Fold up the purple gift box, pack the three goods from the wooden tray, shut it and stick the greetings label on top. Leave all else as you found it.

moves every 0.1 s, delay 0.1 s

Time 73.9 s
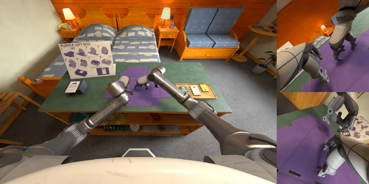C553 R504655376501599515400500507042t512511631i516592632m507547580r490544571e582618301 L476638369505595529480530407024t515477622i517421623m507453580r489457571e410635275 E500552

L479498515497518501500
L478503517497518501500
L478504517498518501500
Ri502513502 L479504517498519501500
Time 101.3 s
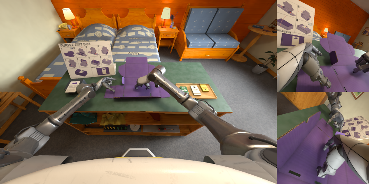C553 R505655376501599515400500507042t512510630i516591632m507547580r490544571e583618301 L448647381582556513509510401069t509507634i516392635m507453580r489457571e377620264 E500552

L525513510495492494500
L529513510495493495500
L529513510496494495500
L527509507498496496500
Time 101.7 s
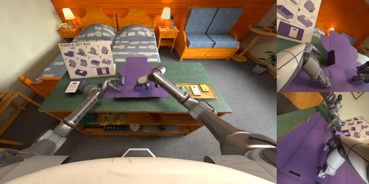C553 R505655376501599515400500507042t512510630i516591632m507547580r490544571e583618301 L457652385585550518520500402069t509507634i516392635m507453580r489457571e391631265 E500552

L523505503
Ri503511501 L520502501
L517501500
L513498499
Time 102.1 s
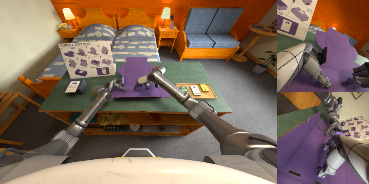C553 R504655376501599515400500507042t512510630i516591632m507547580r490544571e582618301 L468653387586547520524497403069t509507634i515391635m507453580r489457571e402636266 E500552

Rt500501500i503511502 L509493497502501500500
Ri503512502 L507491494504502502500i504502501
L506491491507504503500i506503502
Ri503513502 L505494489509505504500i507504502
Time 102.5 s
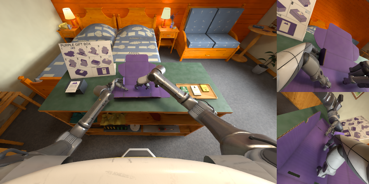C553 R505655376501599515400500507041t512511630i516590631m507547580r490544571e583618301 L470651386585548522525499403070t509507634i512388634m507453580r489457571e407638264 E500552

L505496488510505504500i508505502
Ri503514502 L504498487510505504500
L504501486510506504500i509507503
L503503487509506503500
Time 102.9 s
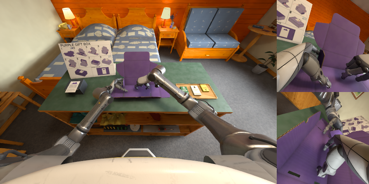C553 R505655376501599515400500507041t512511630i516590632m507547580r490544571e583618301 L470649381583550525522512403071t509507634i513387633m507453580r489457571e405639259 E500552

L503505489508505503500i508509504
L504507493507504503500i507512505
L504510495506504503500i507514505
L503511497505504503500t499500500i505511504
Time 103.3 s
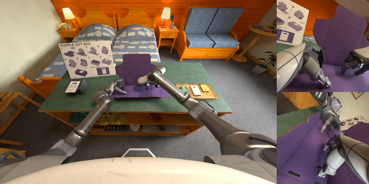C553 R505655376501599515400500507041t512511630i516591632m507547580r490544571e583618301 L470650378582550528518522404072t509506634i515384633m507453580r489457571e403639255 E500552

Ri503513501 L504512498t500496501i502509503m500500499r500500499
Lt500495501i501510503m500500497r500500497
Lt499495501m500500496
R499517498 Lt500496500r500500497
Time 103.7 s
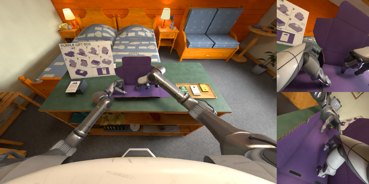C553 R505655377501599515400500507042t512511630i515592632m507547580r490544571e583618302 L469650378582550528518524405067t510503635i514386633m507453579r489457570e402639256 E500552

R501505497i504512501 Lt499496500m500500497r500499497
R504491496 Lt500495500m500500497
R507478495498502497500i504508501 Lt499495501r500499498
R512468495497505500500i499495500 Lt500494501m500499498r500499498
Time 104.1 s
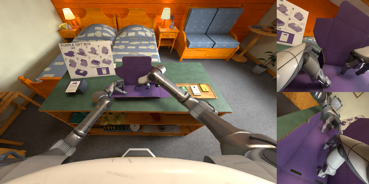C553 R506654375504599514400503507047t512511630i518602633m507547580r490544571e584617302 L469650378582550528518524405068t510504634i515389634m507453574r489456566e402639255 E500552

R517476494495509504500i497490499 Lt500495501i501505501m500499498r500499498
R520489494494513507500i497490499e508504492 Lt500497501i501503501
R521497495493515509500e507509486 Lt500498501i501502501m500500501r500500501
R521499495493516509500 Lt499499500i501502501m500501502r500501502
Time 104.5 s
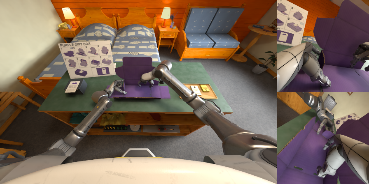C553 R513644372500600508402498519043t512511630i516594632m507547580r490544571e590617298 L470650377582550527517524404068t510504634i515389634m507452572r489455564e401639254 E500552

R521500495493516509500 Li501502501m500501503r500501503
R521500495493515509500 Lt499497500i501507502
R521500495493515509500 Lt500496501i502509503m500499500r500499500
R521499495493515509500 Lt500496501m500500498r500500498
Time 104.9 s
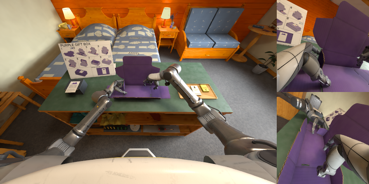C553 R521643370487599500410488541042t512511630i516592632m507547580r490544571e595622289 L470650377582551526516523404067t510502635i515386634m507453575r489456566e400638255 E500552

R521500495493516509500 Lt500496501m500500497r500500497
R520500495493516509500 Lt500497500m500500498r500500498
R520500495493515509500 Lt499497500
R520500496493515509500 Lt499497501
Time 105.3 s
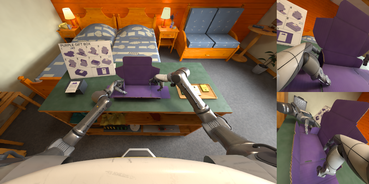C553 R530642368473596494424482562042t512511630i516592632m507547580r490544571e599626280 L470650377582551526515524404066t510502635i515387634m507453572r489455564e400638256 E500552

R519501498493516509500 Lt499497501
R517502501493516509500 Lt499497501
R514501504494515509500 Lt499497500m500500501r500500501
R512501506494515509500 Lt499497500
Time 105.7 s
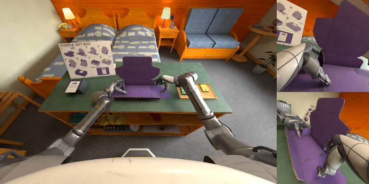C553 R537641368459591492442480579042t512511630i516592632m507547580r490544571e600630272 L470650377582551526516524404065t510501635i515387634m507452572r489455564e400638256 E500552

R511503507493515509500 Lt499497500m500500502
R511503507493516509500e487507499 Lt499497500r500500501
R512503507494516509500e486507499 Lt499497500
R511503507494516509500e486507500 Lt499496501
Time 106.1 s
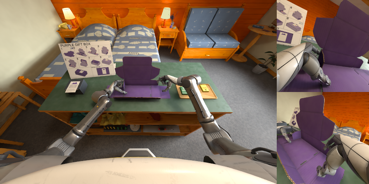C553 R542641371445584495464482591042t512511630i516592632m507547580r490544571e597633268 L470650377582551526516523404066t510502635i515387634m507453574r489455565e400638256 E500552

R511502507493515509500e487505502 Lt499496501
R511503507493515509500 Lt499496501
R508504509494516509500 Lt499497500
R504507513494516509500 Lt499497500
